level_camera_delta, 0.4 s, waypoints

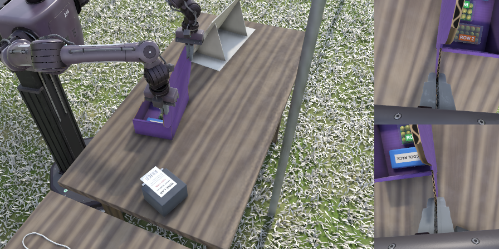R -135 941 956, 2 98 18, 95 3 -32, 2. L -43 941 1273, -7 99 -16, -97 -3 24, 2. Base. Camera 1156, -4 73 68, 100 6 0

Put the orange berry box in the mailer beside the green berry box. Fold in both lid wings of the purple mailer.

R478500512498550497498 L475500501499450497498 B500500500
